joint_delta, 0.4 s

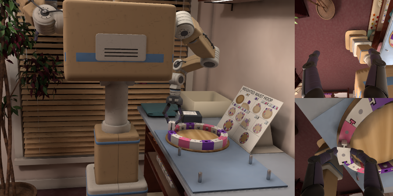R joints 42 49 -69 88 -72 -23 -121, 288 -347 855, -10 6 -99, -49 -87 -1, 28, tips 0 -23 145, 0 22 145. L joints 147 40 -112 121 -84 44 -105, 298 280 1288, 0 0 -100, 0 -100 0, 126, tips 0 75 146, 0 -74 147. Torso joints 664. Base. Camera -1326 162 1390, 95 -21 -23, -21 -98 4

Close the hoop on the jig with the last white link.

R489501495518514468516486t500532484i500455473 B500500500
